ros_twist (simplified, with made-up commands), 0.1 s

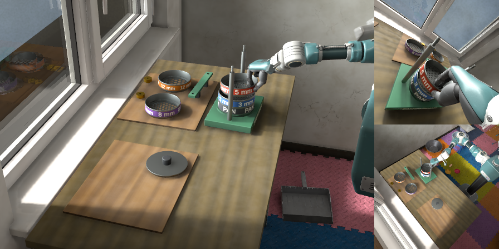R 521 -424 147, 18 -9 -98, 94 -29 20, 0, tips 15 39 123, 24 51 125, 6 51 125, -10 43 56, -22 41 51. Base. Camera 66 1204 1052, 34 -77 -54, -91 -41 0

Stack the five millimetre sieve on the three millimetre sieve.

twist: {linear: {x: 0.008, y: 0.006, z: -0.050}, angular: {x: -0.03, y: 0.12, z: 0.01}}
gripper: {position: 0.000}
thumb: {thumb_x: 0.000, thumb_y: 0.000, thumb_z: 0.000}
index: {index_x: 0.000, index_y: 0.000, index_z: 0.000}
middle: {middle_x: 0.000, middle_y: 0.000, middle_z: 0.000}
ring: {ring_x: 0.000, ring_y: 0.000, ring_z: 0.000}
little: {little_x: 0.000, little_y: 0.000, little_z: 0.000}
cmd_vel: {linear: {x: 0.000, y: 0.000}, angular: {z: 0.00}}
